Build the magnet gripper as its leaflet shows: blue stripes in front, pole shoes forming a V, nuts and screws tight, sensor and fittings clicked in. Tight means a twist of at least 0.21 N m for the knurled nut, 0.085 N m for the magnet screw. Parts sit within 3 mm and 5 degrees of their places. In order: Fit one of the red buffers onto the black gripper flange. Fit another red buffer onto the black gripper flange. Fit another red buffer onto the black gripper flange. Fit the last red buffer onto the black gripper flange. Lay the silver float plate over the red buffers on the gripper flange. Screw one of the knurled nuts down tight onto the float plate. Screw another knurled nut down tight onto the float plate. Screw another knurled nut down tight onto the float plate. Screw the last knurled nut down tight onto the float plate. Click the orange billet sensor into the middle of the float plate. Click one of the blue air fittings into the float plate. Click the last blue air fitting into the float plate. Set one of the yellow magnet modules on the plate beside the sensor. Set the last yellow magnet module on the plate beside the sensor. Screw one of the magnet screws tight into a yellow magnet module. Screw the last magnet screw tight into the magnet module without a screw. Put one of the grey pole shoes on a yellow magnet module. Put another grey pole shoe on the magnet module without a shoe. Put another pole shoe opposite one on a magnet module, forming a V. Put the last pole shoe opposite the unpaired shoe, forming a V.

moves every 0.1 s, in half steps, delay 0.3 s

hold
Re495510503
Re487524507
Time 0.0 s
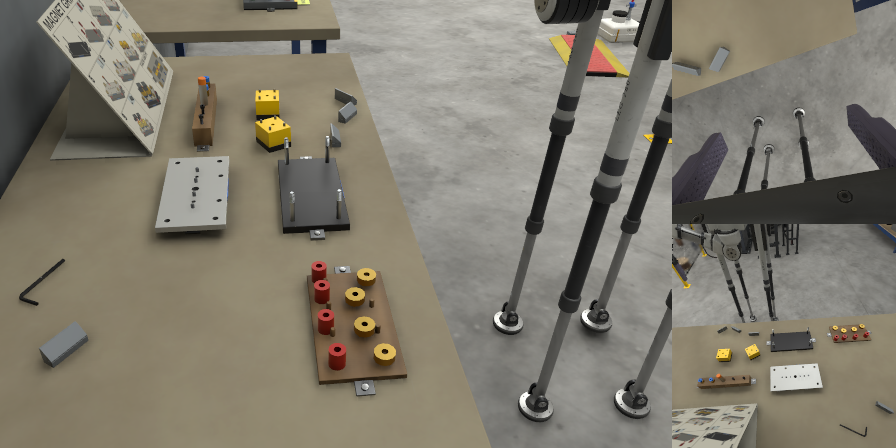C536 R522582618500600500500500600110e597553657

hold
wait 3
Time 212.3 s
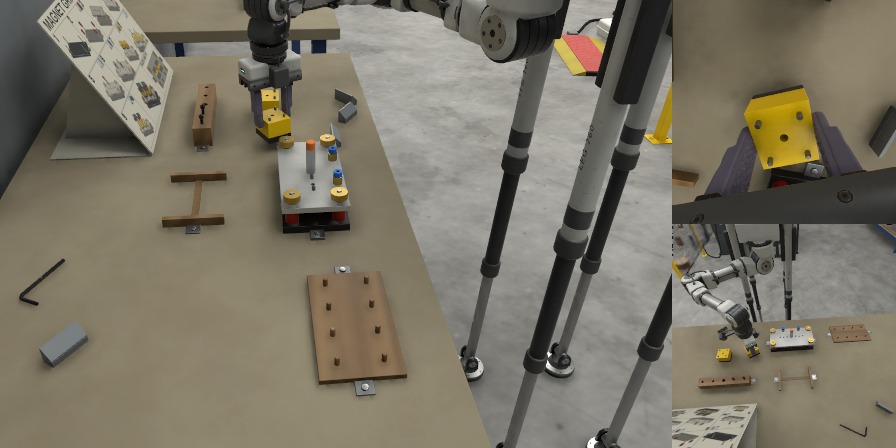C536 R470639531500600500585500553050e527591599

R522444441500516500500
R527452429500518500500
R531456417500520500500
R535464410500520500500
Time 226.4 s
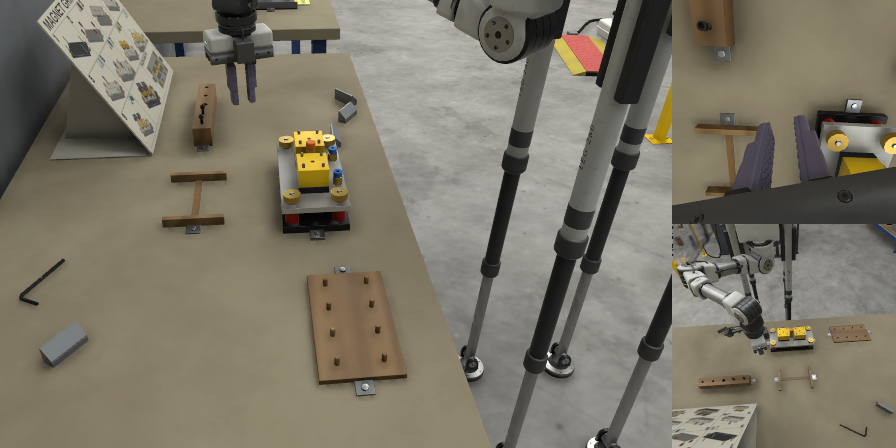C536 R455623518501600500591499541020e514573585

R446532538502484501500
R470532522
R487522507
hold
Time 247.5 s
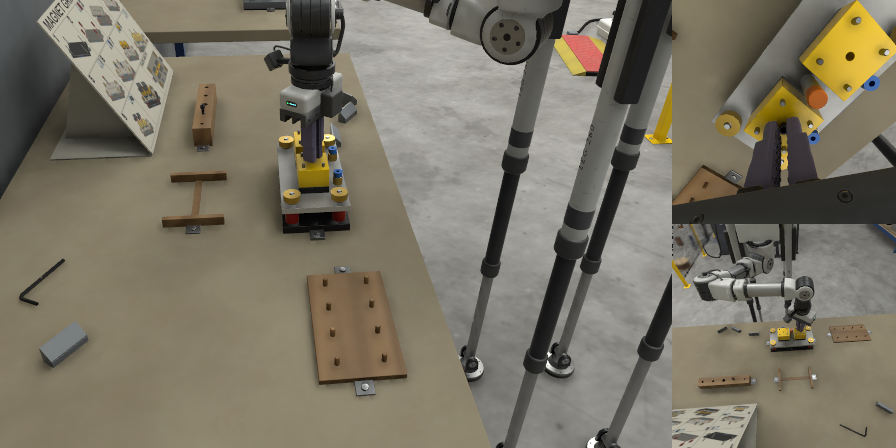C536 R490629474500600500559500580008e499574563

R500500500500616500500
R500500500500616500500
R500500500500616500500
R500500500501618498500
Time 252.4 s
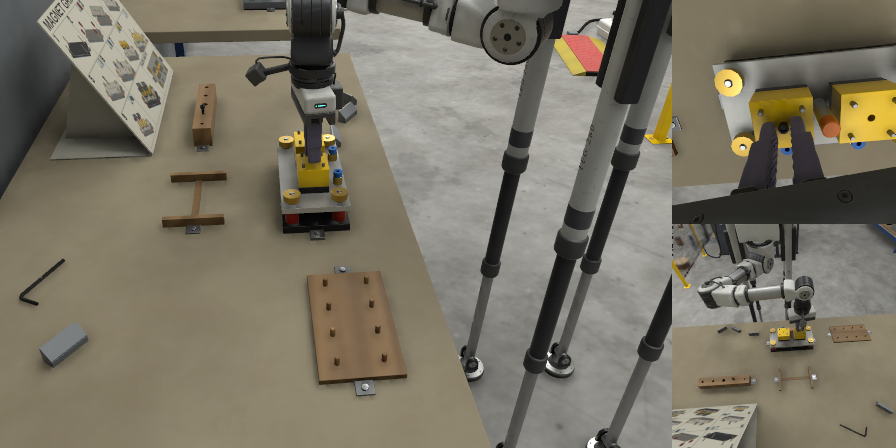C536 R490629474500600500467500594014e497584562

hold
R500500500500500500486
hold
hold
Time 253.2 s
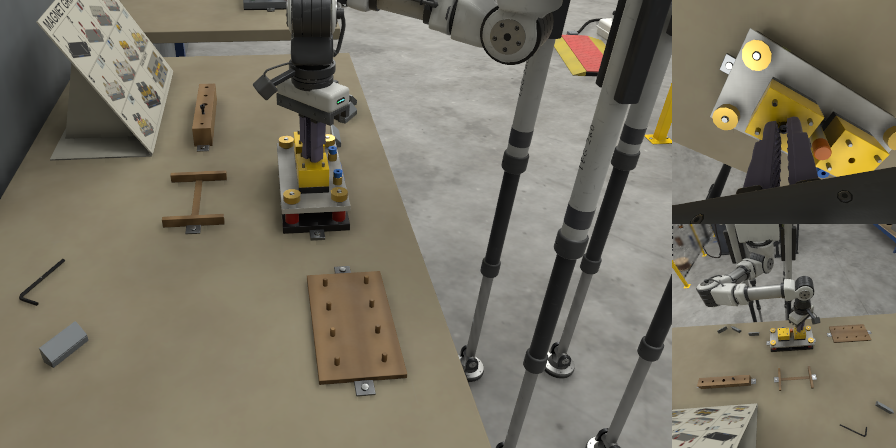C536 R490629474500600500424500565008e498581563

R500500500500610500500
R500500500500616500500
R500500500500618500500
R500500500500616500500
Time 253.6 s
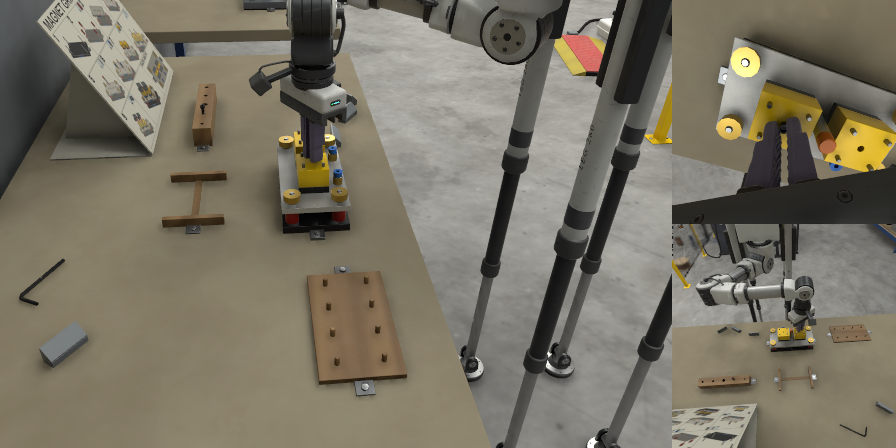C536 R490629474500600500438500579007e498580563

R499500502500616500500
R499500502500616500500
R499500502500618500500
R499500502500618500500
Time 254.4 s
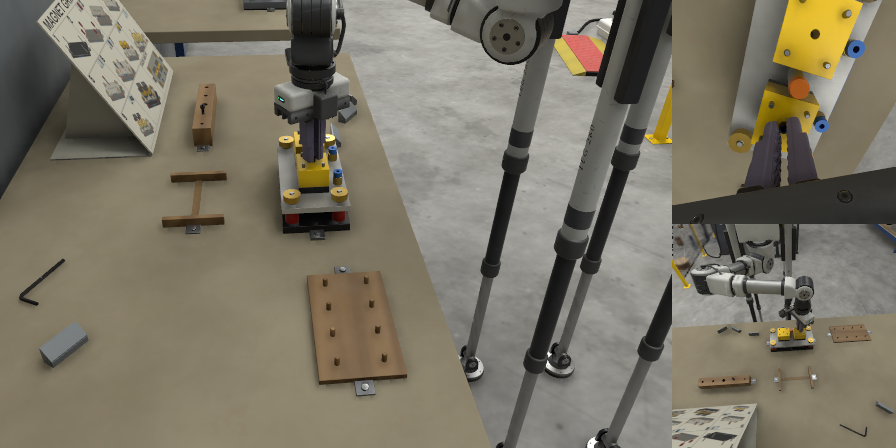C536 R490629474500600500581500559007e501569563

R500502500500616500500e501496498
R499502502500618500500e499506502
R500502503500618500500
R502502501501616498500e498502499
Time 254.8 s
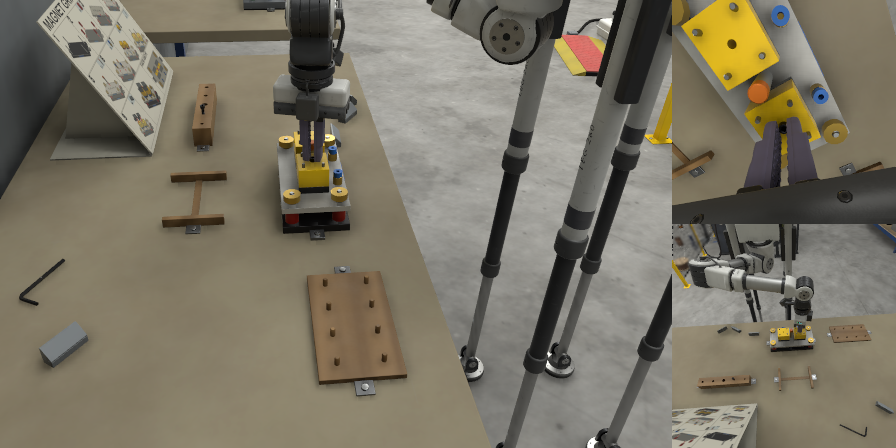C536 R490629474500600500598500482007e502562562

R502502501501616498500e498504499
R500502500501616498500e498502499
R502502501500616500500e498504499
R500502500500616500500
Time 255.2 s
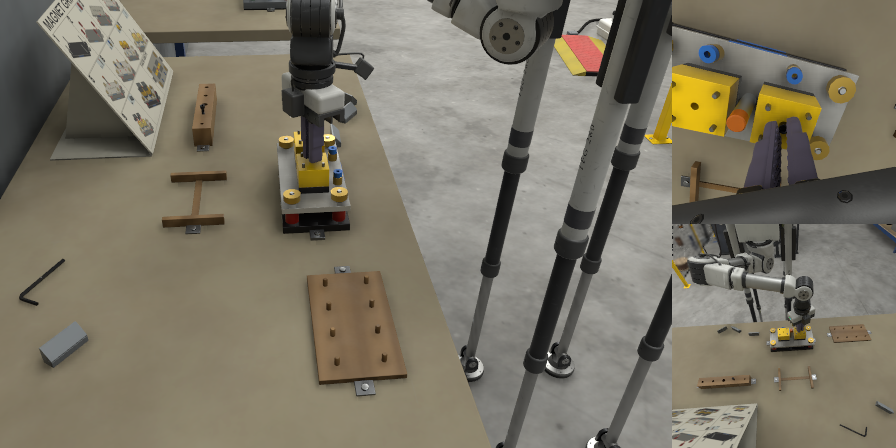C536 R490629474500600500546500411007e503562563

R500502500501616498500e501494498
R500502500501618498500e497508500
R500502500501618498500
R500502500500608500510
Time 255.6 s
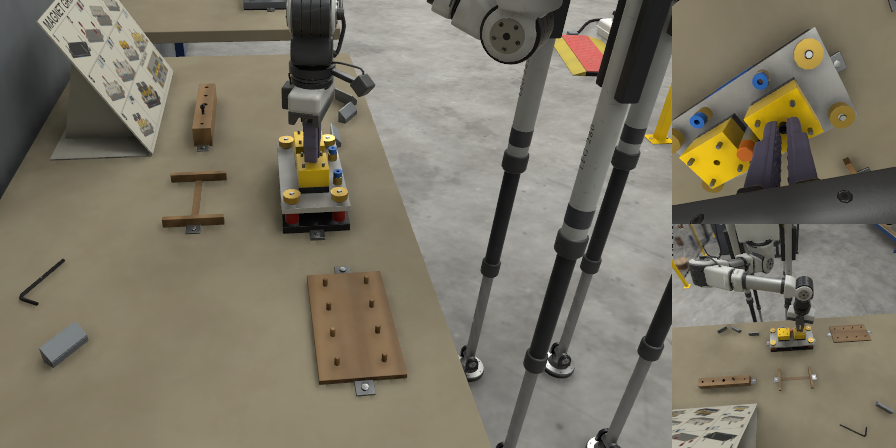C536 R490629474500600500468500405007e503562563

R500502500500570500506
R500502500500530500500
hold
hold
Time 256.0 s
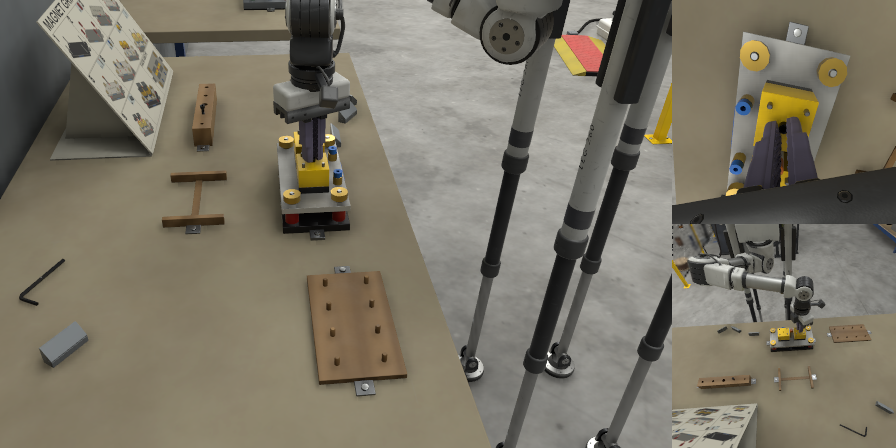C536 R490629474500600500410500456007e503560562

hold
hold
hold
R500500500500456500500e493520502
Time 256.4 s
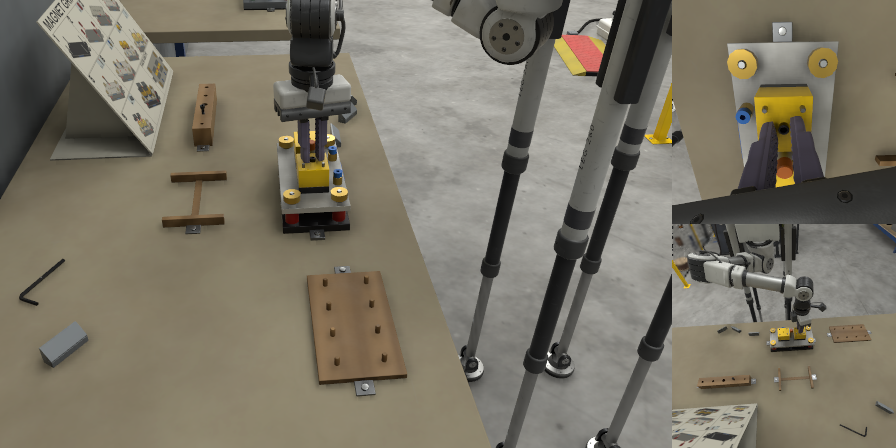C536 R490629474500600500405500469013e504559562

R500498500500410500500
R500500500500386500500
R500500500500384500500
R500500500500384500500
R500500500500384500500e490536502
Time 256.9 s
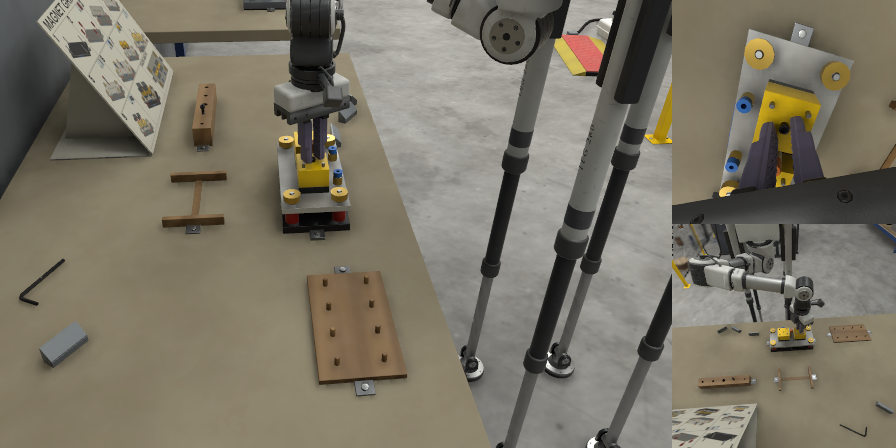C536 R490629474500600500424500435013e503562563

R500500500500384500500
R500502500500384500500
R500500500499384502500
R500500500499384502500
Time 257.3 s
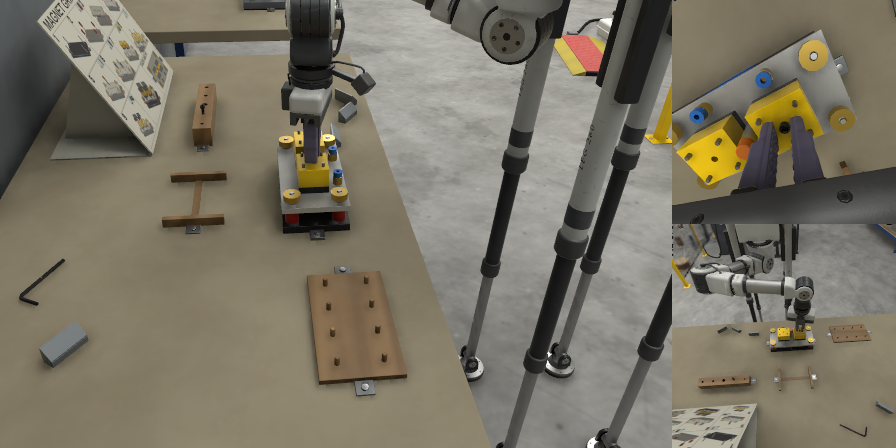C536 R490629474500600500494500400013e501568563

R500500500500384500500
R500500500500384500500
R500500500500384500500
R500500500500382500500e494530498
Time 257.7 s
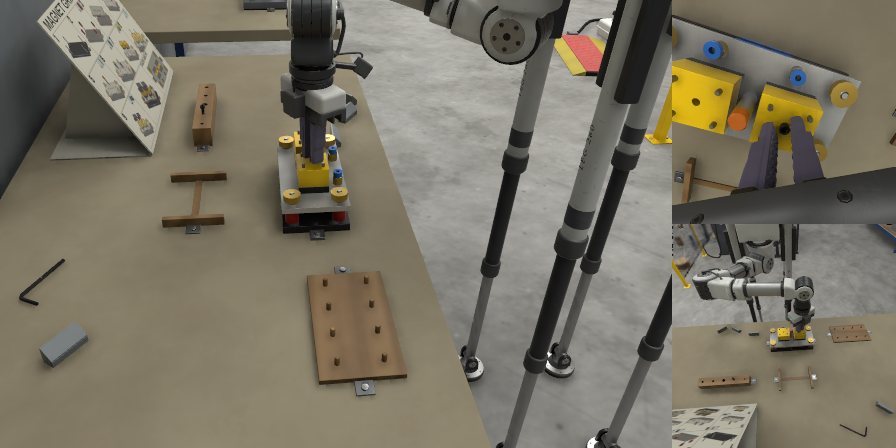C536 R490629474500600500568500426013e499574563

R500500500500382500500
R500500500500384500500
R500500500500384500500
R501500498500384500500
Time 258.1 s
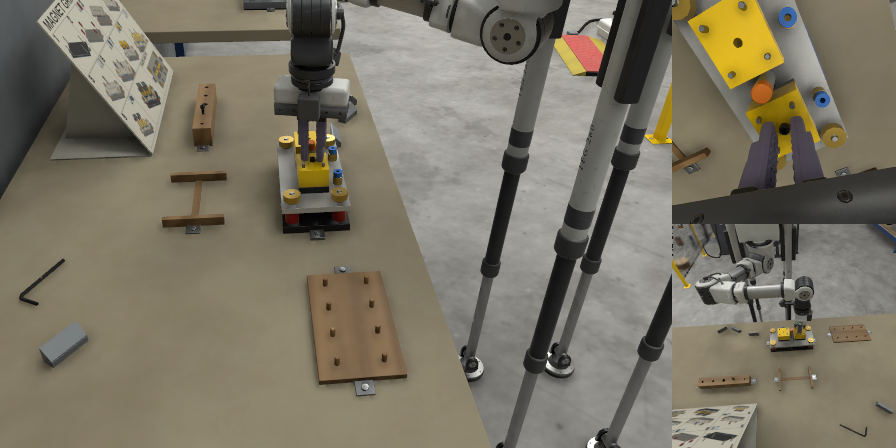C536 R490629474500600500600500498013e498579563

R500500500500384500500
R500500500500384500500e501488498
R500500500500384500500
R500500500500384500500
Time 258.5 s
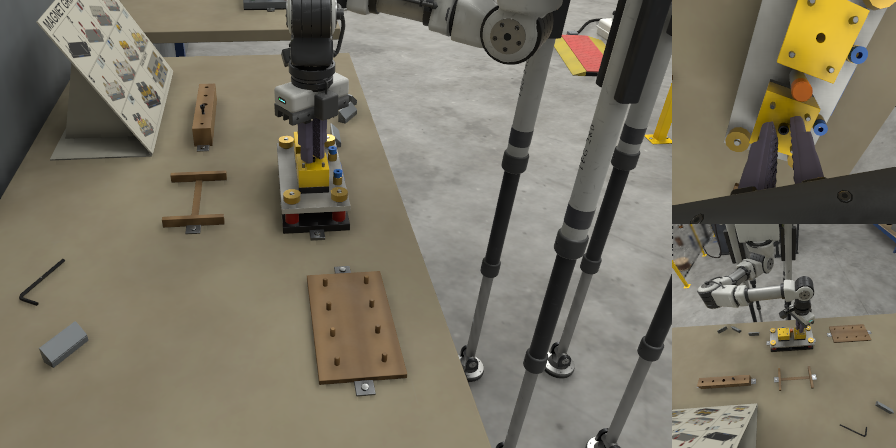C536 R490629474500600500571500571013e498583562

R500502500500384500500
R500500500500384500500
R500500500500384500500e503482503
R500500500500390500500
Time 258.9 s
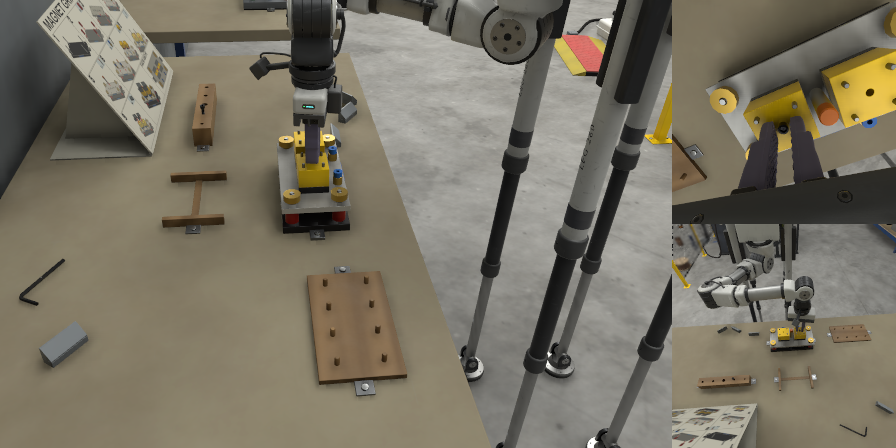C536 R490629474500600500508500600013e498583562

R499500502500428500500e503482503
R500500500
R500500500500496500500
R501500498500500500486
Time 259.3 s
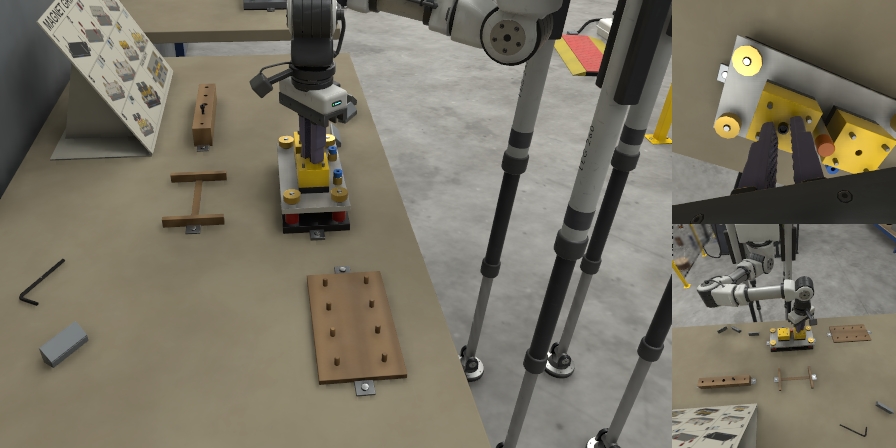C536 R490629474500600500429500570013e498582563

hold
hold
hold
hold
hold
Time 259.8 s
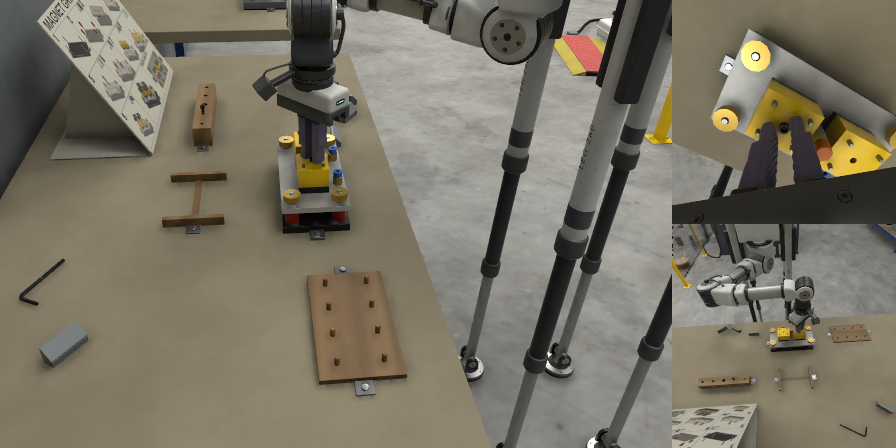C536 R490629474500600500425500566013e498581562

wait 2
R500500500500544500500
R500500500500588500500
R500500500500612500500
R500500500500612500500
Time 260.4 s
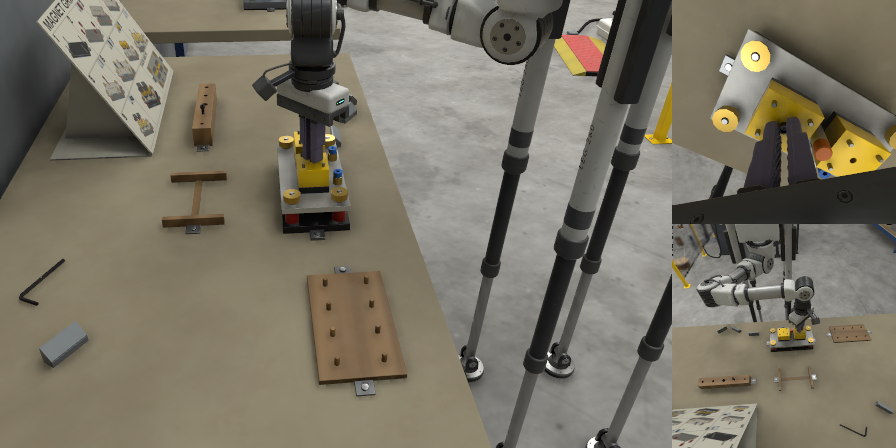C536 R490629474500600500426500567007e498581562

R500500500500614500500
R500500500500614500500
R500500500500614500500
R500500500500614500500e504482501
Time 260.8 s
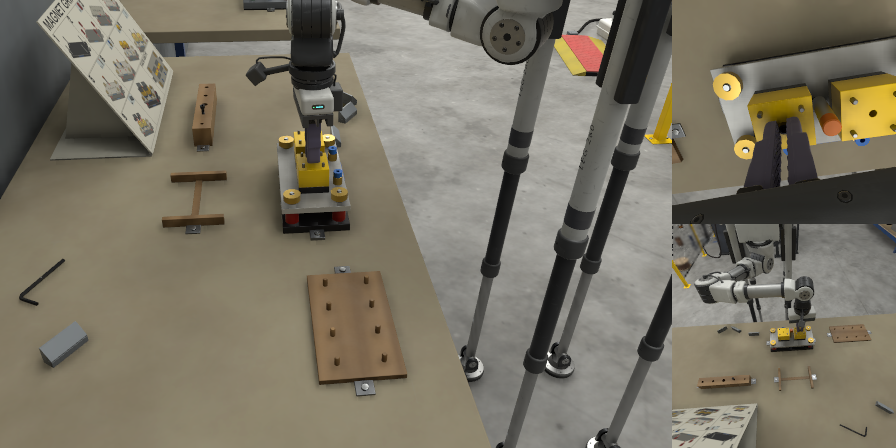C536 R490629474500600500493500600007e499578563

R500500500500614500500
R500500500500614500500
R500500500500614500500
R500500500500614500500
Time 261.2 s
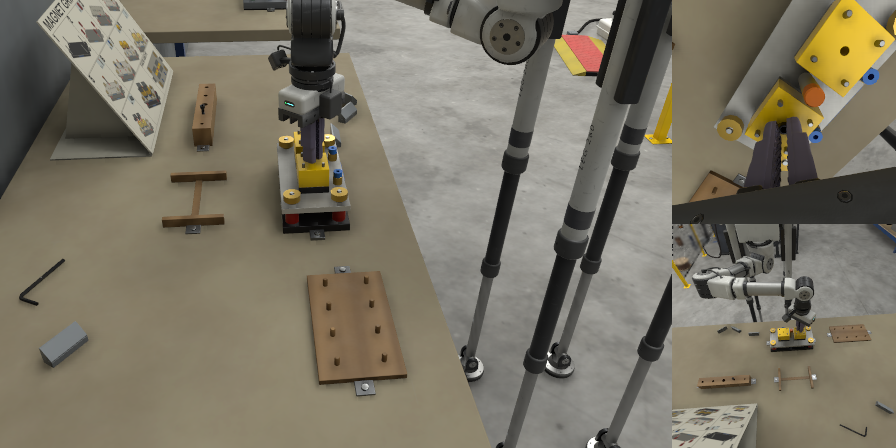C536 R490629474500600500558500581007e500573563

R500500500500612500500
R500500500500612500500
R500502500500614500500
R500502500500614500500e507476498
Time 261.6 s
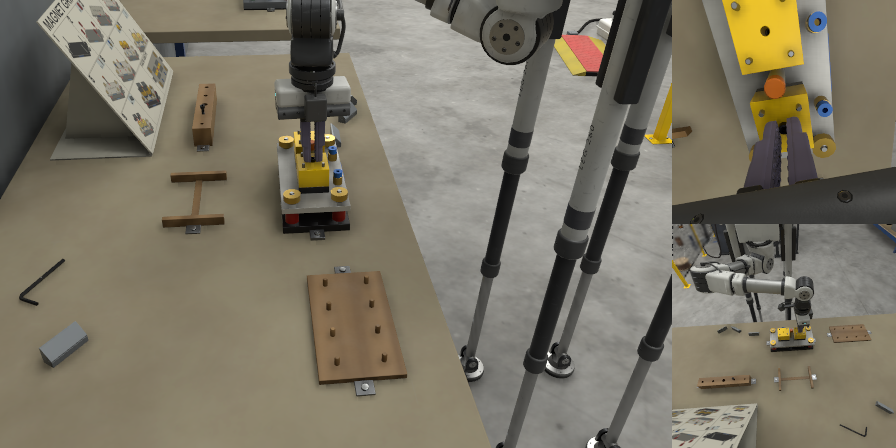C536 R490629474500600500599500516007e501567563

R500502500500614500500e499504502
R500502500501614498500
R500502500501614498500e497508500
R500502500500614500500e497508503
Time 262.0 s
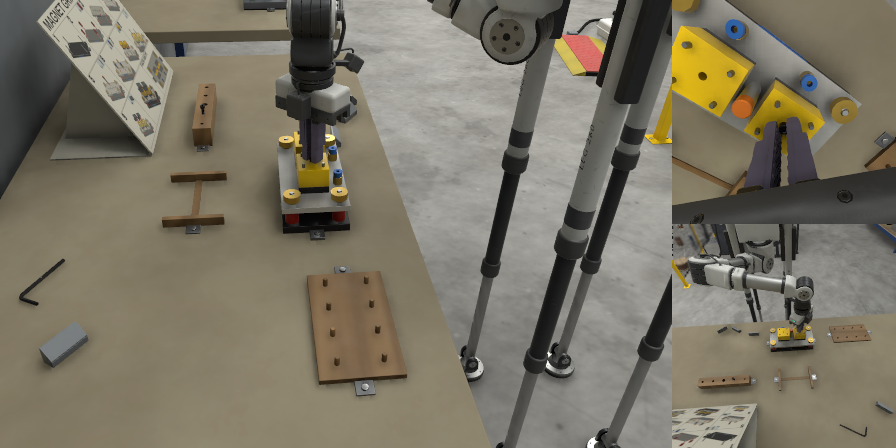C536 R490629474500600500575500434007e503561562

R500502500500614500500
R500502500500614500500e500498500
R500502500500614500500e499506502
R500502500500606500500
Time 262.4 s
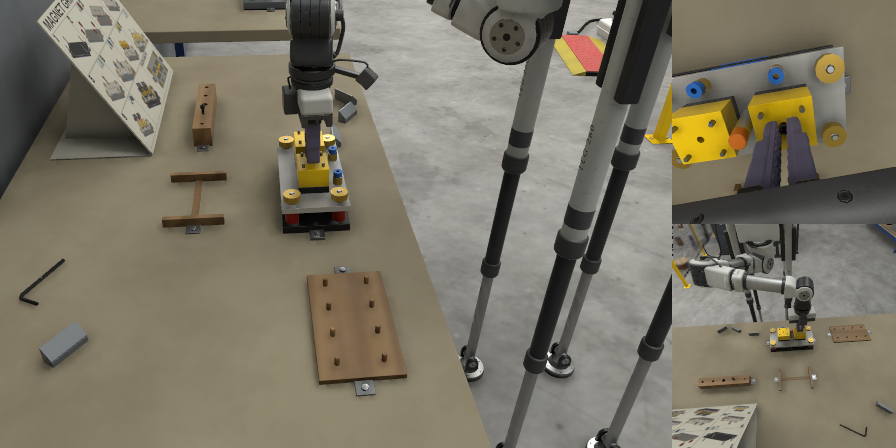C536 R490629474500600500506500400007e502563562

R500502500500570500500
R500502500500530500500
hold
hold
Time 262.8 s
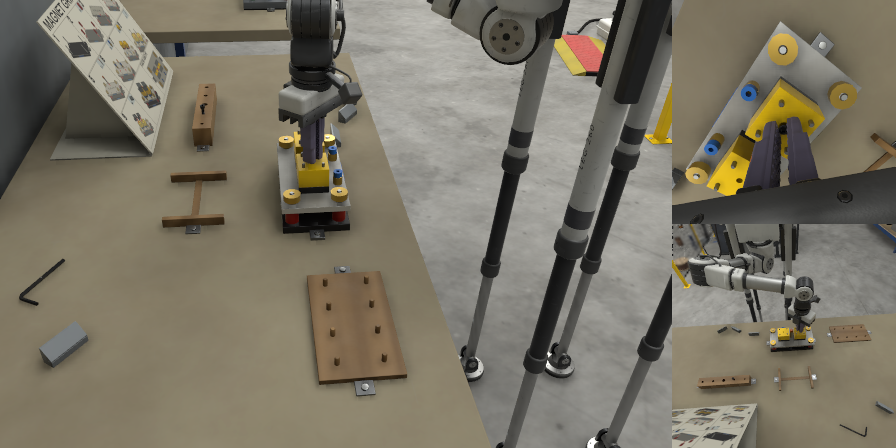C536 R490629474500600500437500422008e503562562

R500500500500502500510
R500500500500500500505
R500500500500500500500
hold
hold
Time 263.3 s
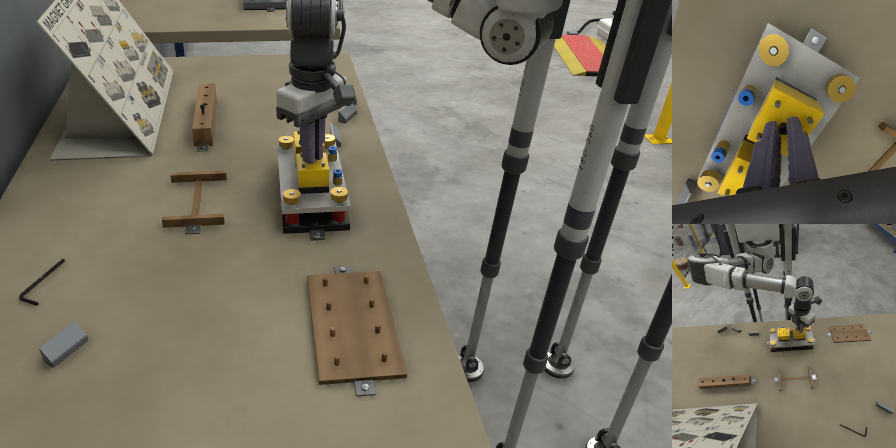C536 R490629474500600500432500426008e503560562

hold
hold
hold
R500484500500500500507e500502503
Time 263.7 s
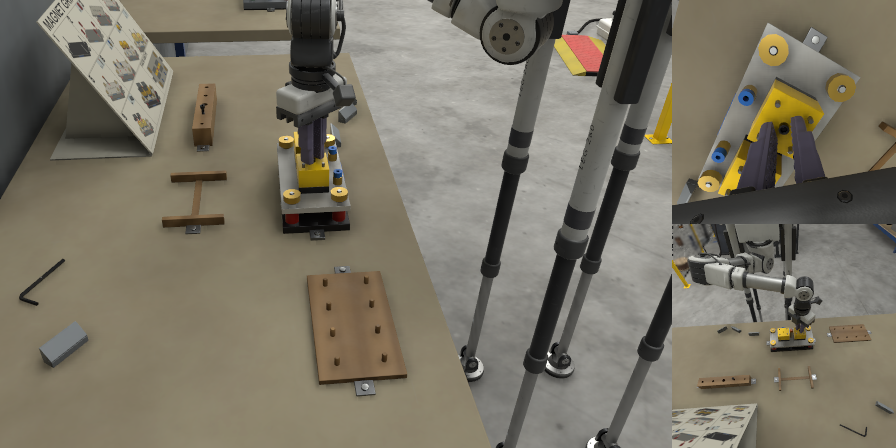C536 R490629474500600500432500426013e503560562

R497468503e498512506
R489464514500494500500e499524517
R476472530500484500500e504524527
R460482550500460500500e513526538
R446488564500434500500
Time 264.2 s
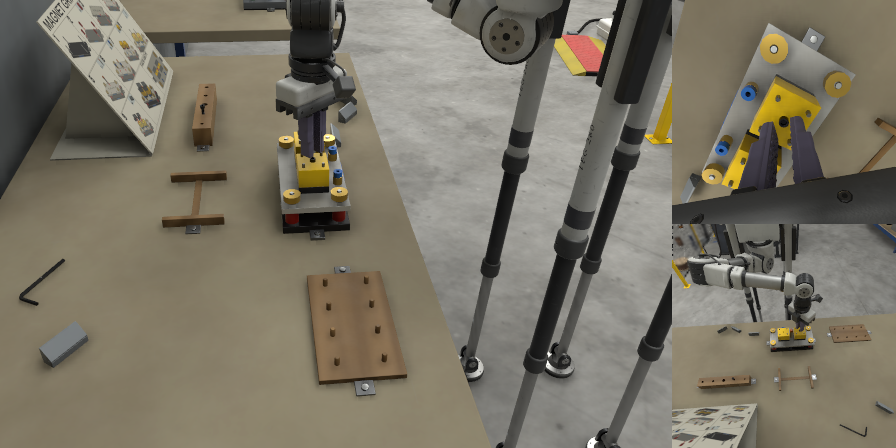C536 R490625474500600500432500426013e503561563

R439496572500414500500e522522549
R437498575500406500500e523520547
R438500576502402501500
R438500576502400501500
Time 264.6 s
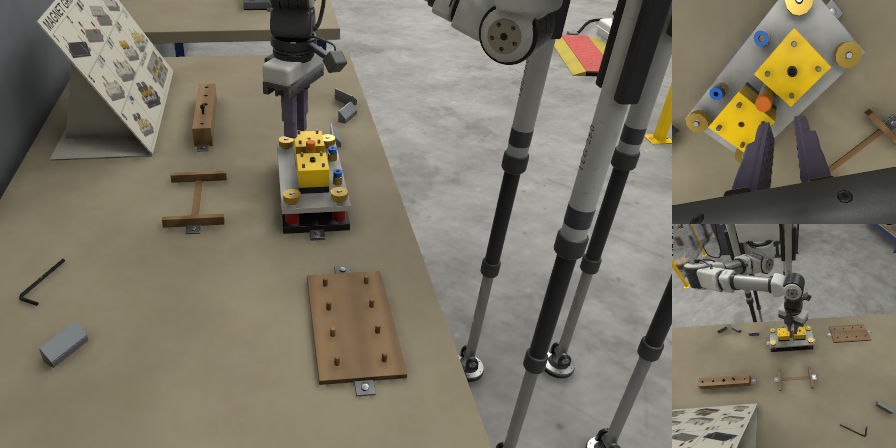C536 R481621485500600500460500408020e505567570

R437500575502400501500
R437500575500400500500
R437500578500400500500
R438500576500400500500
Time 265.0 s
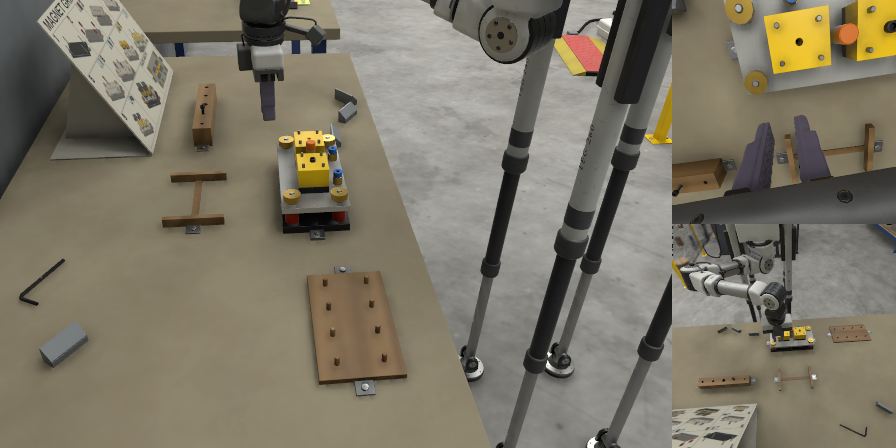C536 R469621500500600500526500404020e509572579

R436502577500400500500
R437502575500400500500
R438502576500400503500e507502508
R438504576500400503500
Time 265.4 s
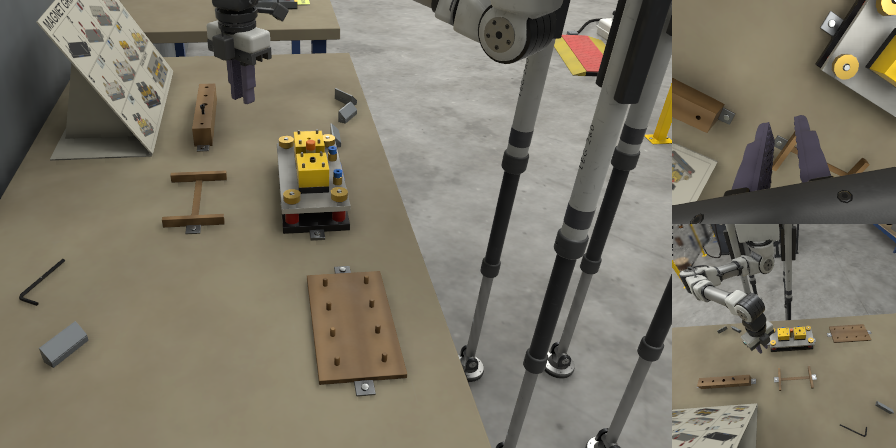C536 R457621515501600500582499442020e512577584

R438508576500400503500
R438516573500404500500
R444526566500418500500
R453532555502438501500
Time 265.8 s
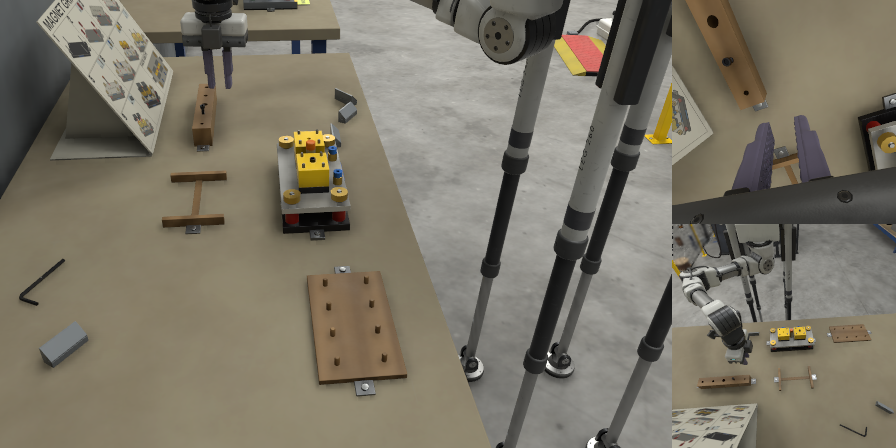C536 R444622531500600500600500507020e513579586

R470536535502464501500
R485532519502484501500
R495520506500494500500
R499508502
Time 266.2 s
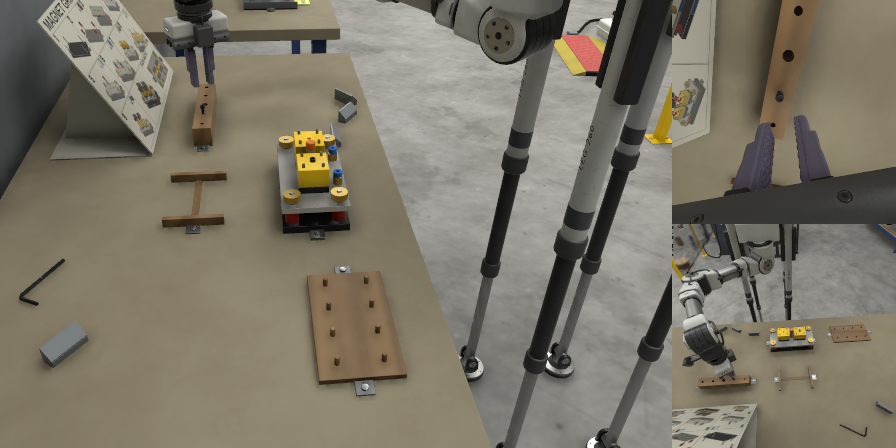C536 R434627543501600500583499555020e512582585

hold
hold
hold
R500518500
R500536500
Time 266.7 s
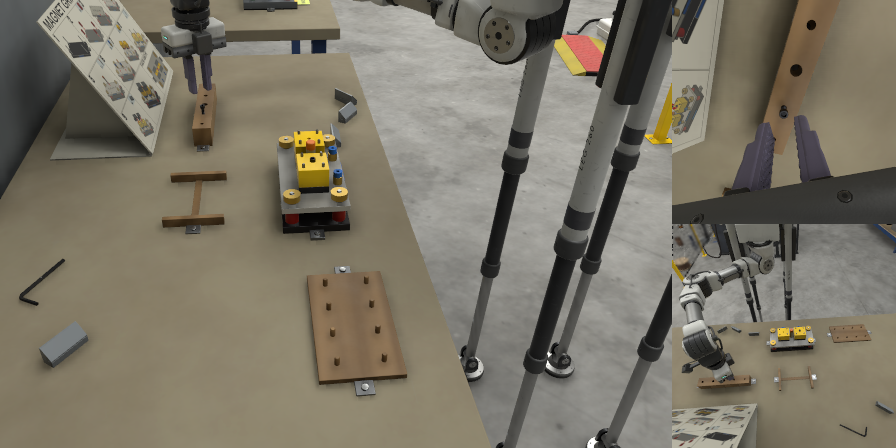C536 R433631545501600500581499559020e512584585

R500548500
R500542500
R500526500
hold
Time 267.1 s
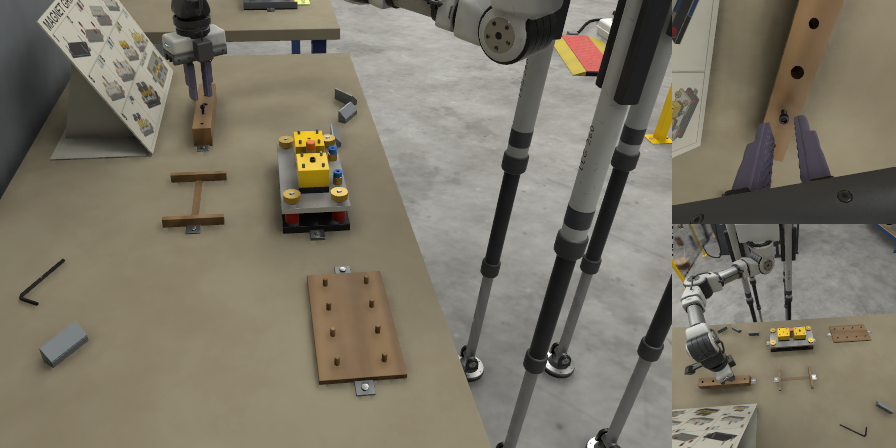C536 R433636545501600500581499559020e512586585

hold
hold
R500500500500500500480
hold
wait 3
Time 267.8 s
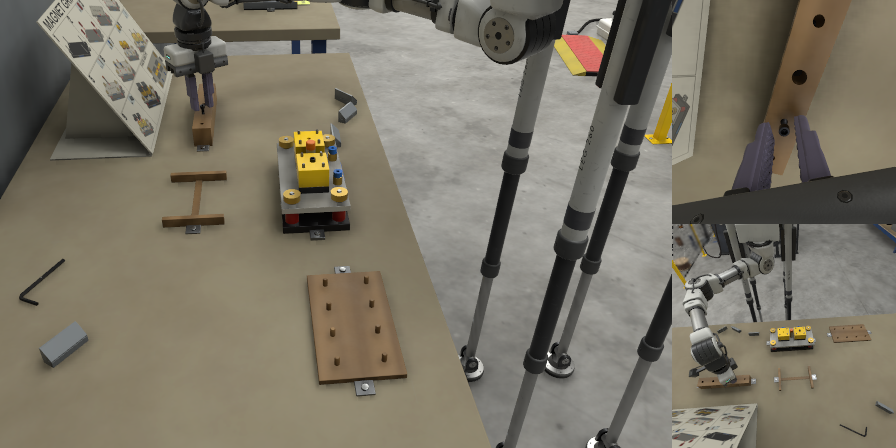C536 R433640545501600500581499559020e512589585

hold
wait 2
R500478500
R500456500
R500434500
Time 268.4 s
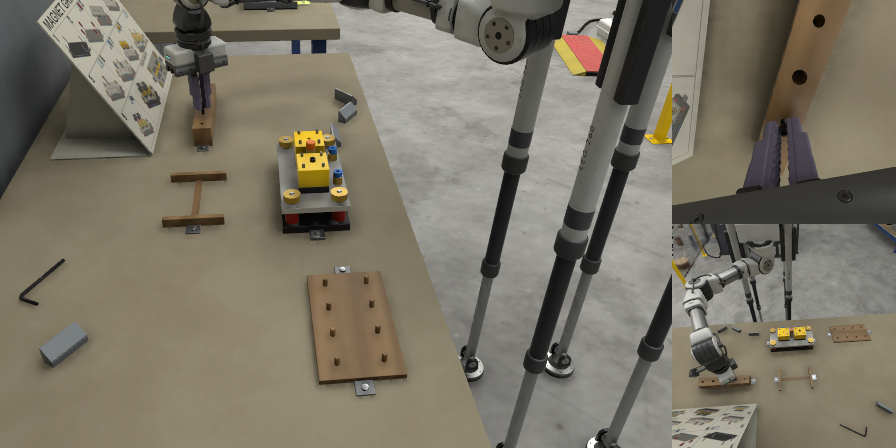C536 R433640545501600500581499559008e512589585

R504430498500496500500
R510430490500486500500
R521436481500472500500
R534444468500458500500e512456504
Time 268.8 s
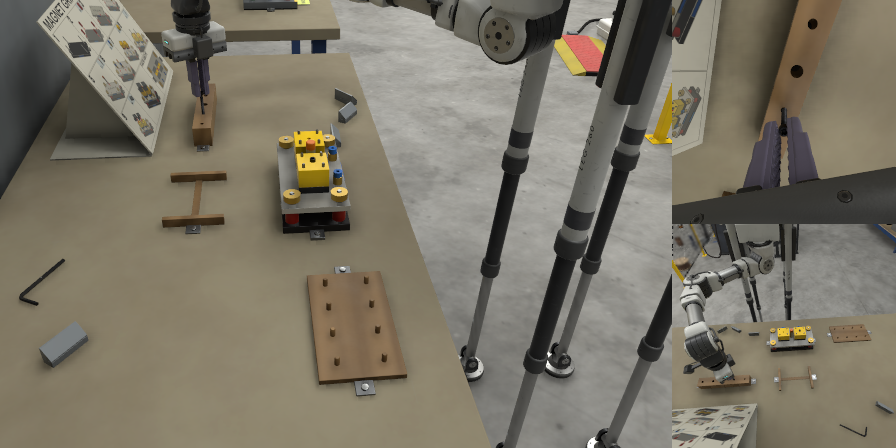C536 R433631545501600500581499559008e512585585

R545450460500446500500e515454507
R560458445500434500500e517462508
R571466434500422500500e519460508
R586474423500412500500e518464507
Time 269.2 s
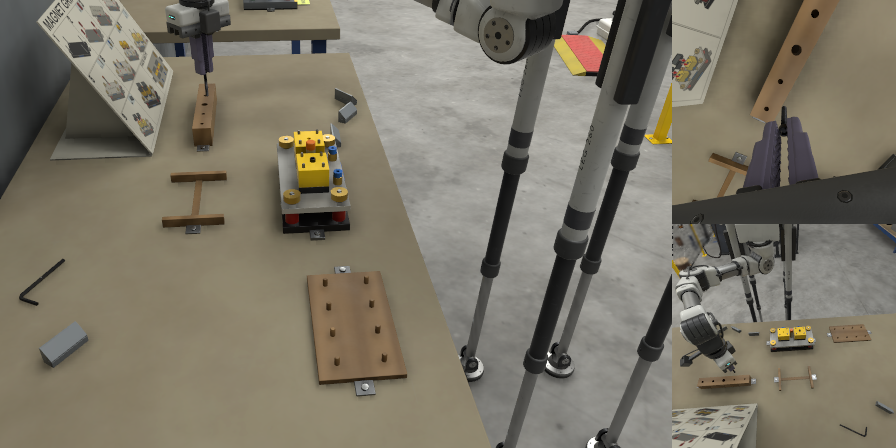C536 R438618540500600501566499575008e513577585

R596480413500404497500
R604488407500398497500
R602494405500398497500
R604498407498398499500
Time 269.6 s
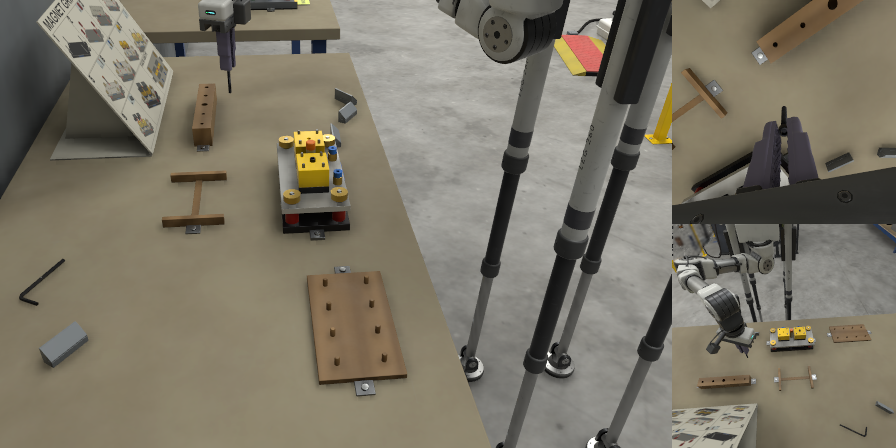C536 R453612526499600501516499599008e517569587

R600500408498402499500
R589502418501416498500
R577504431501436498500
R556506450500462497500
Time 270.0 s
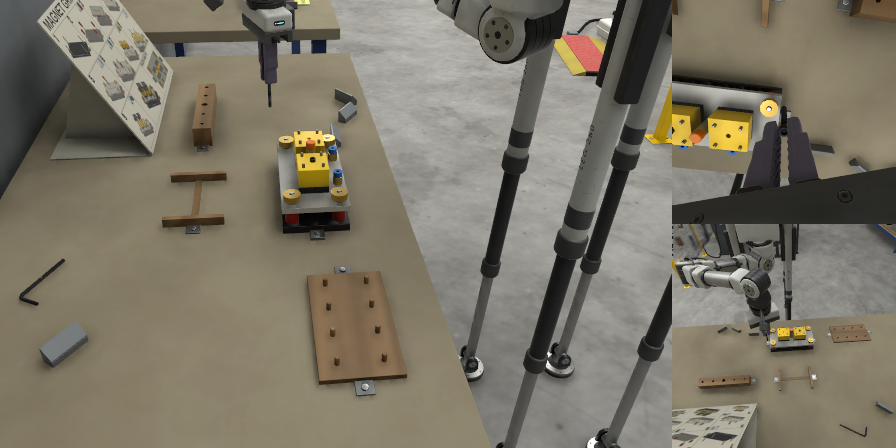C536 R470611510499600501456499590008e515570585

R536508468498482499500
R517506483
hold
hold
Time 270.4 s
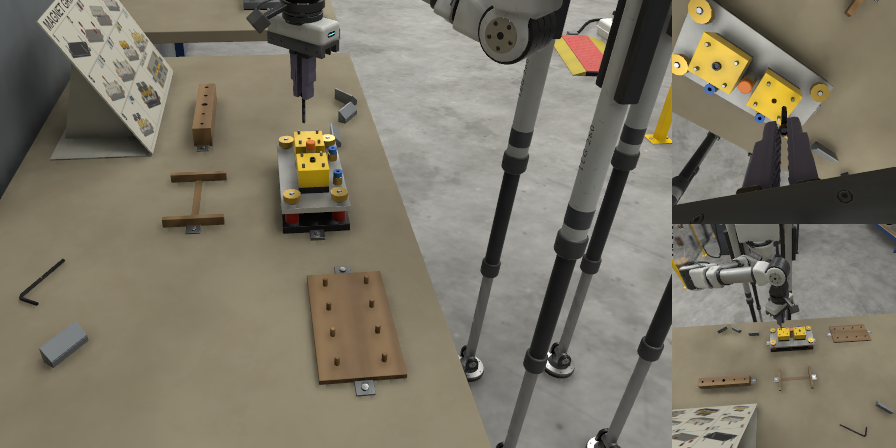C536 R487611495500600501419499559008e510572580

hold
hold
R500516500
R500530500
R500534500
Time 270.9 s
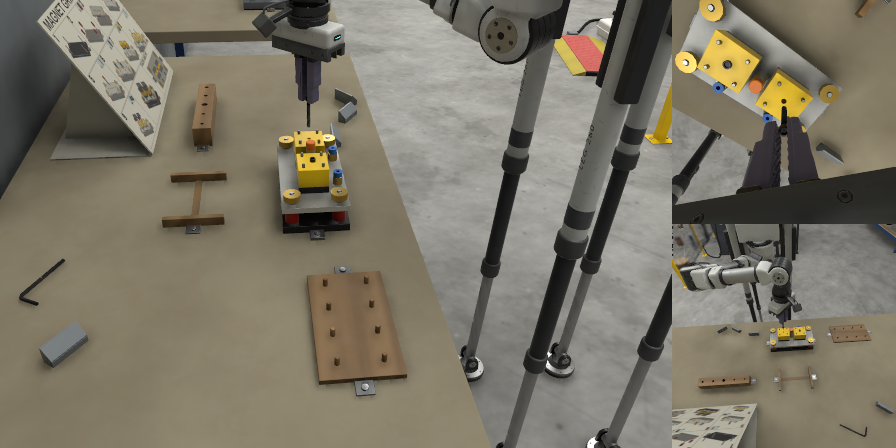C536 R488612494500600501419500558008e509572579

R500528500
R500530500
R500538500
R500544500
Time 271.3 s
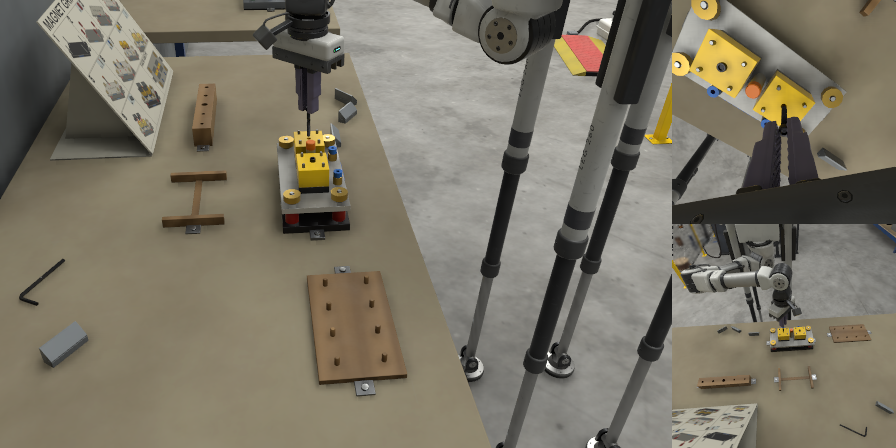C536 R488617494500600501419499558008e509574579

R501546498
R500536500
R500524500
R500510500
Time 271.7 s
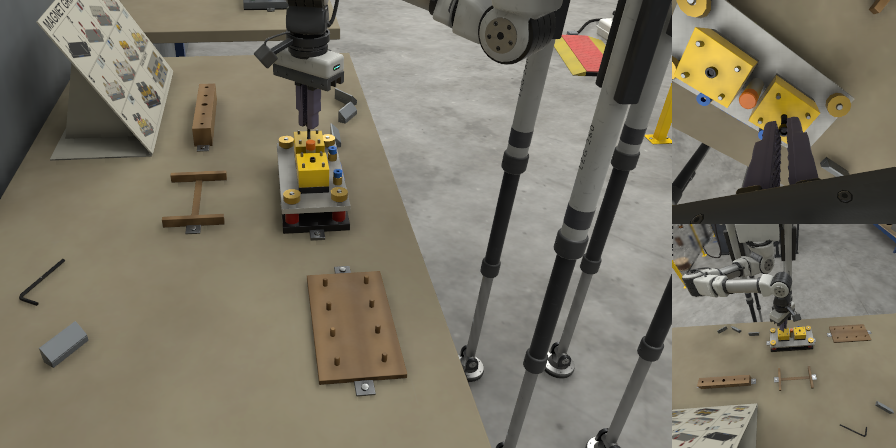C536 R488625494500600501419500558008e509578580

hold
hold
R500504500500544500500
R500504500500586500500
R500504500500610500500
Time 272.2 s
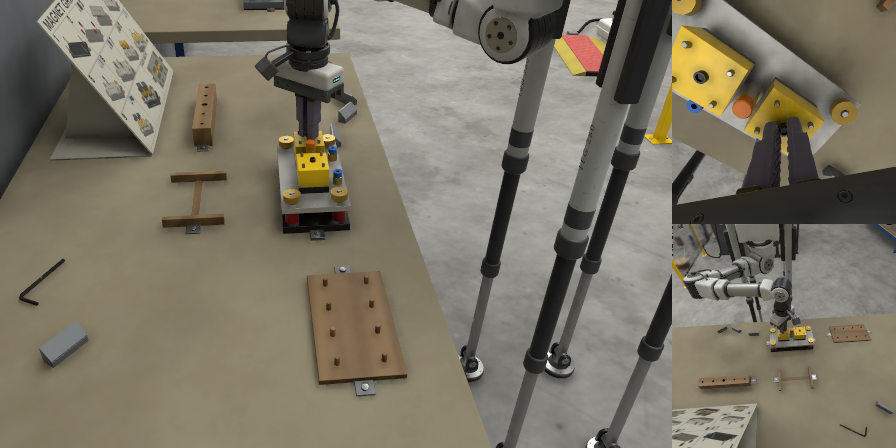C536 R488629494500600501419499558008e509580580

R500504500500612500500
R500504500499612502500
R500504500499612502500
R500504500500612500500
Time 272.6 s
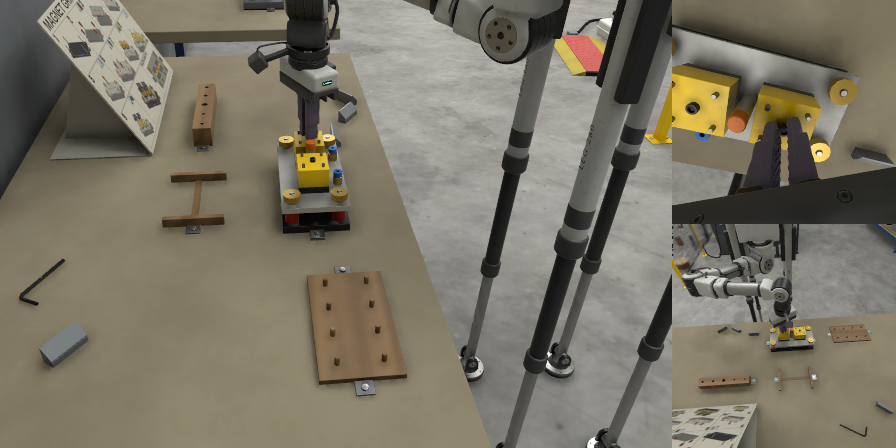C536 R488629494500600501453499588008e509578580

R500504500498614499500
R500504500498614499500
R500504500500614500500
R500504500500612500500
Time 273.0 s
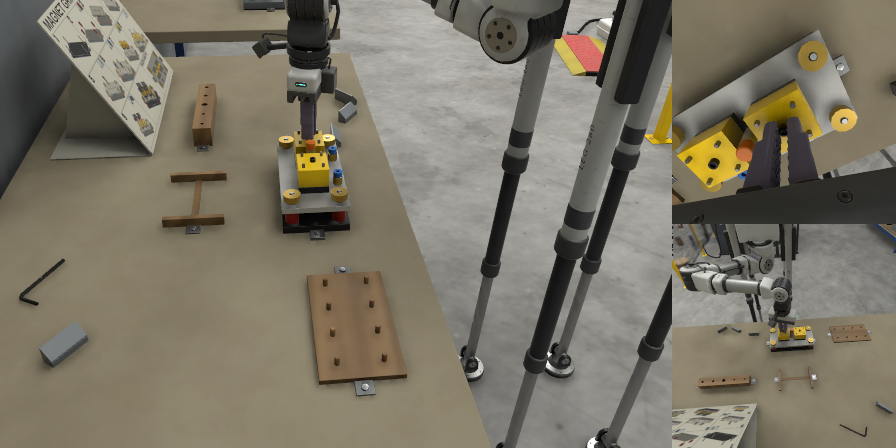C536 R488629494499600501528500596008e511572580

R500504500500612500500
R500504500500612500500
R500504500500614500500e501492498
R500504500500614500500
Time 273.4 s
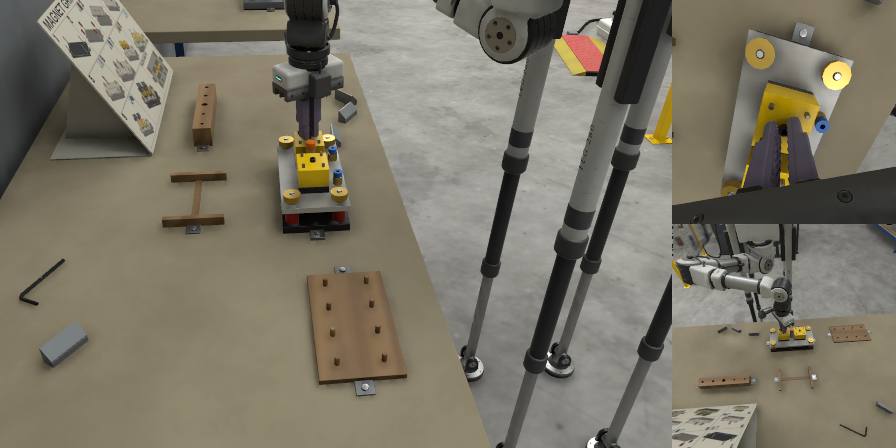C536 R488629494500600500587500549008e512566580

R500504500500612500500e503490497
R500504500500612500500e499504502
R500504500500614500500e497508503
R500504500500614500500
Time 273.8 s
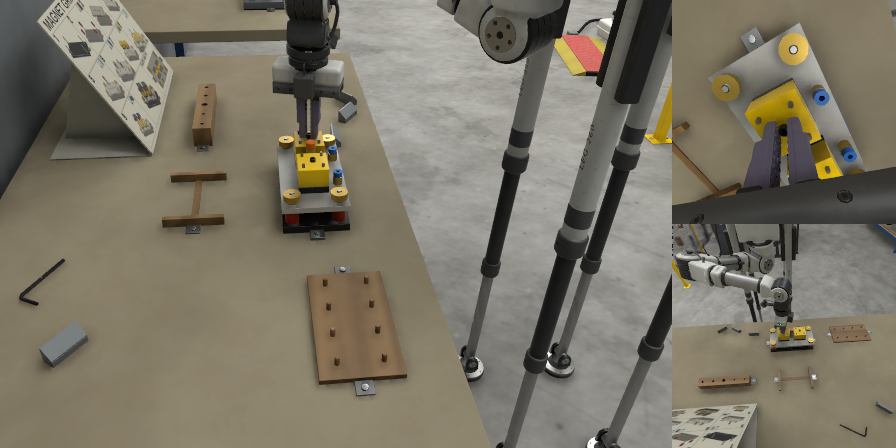C536 R488629494500600500597500474008e513562580

R500504500500612500500e500502500
R500504500500612500500e499506502
R500504500498612499500e500504500
R500504500500614500500e499504502
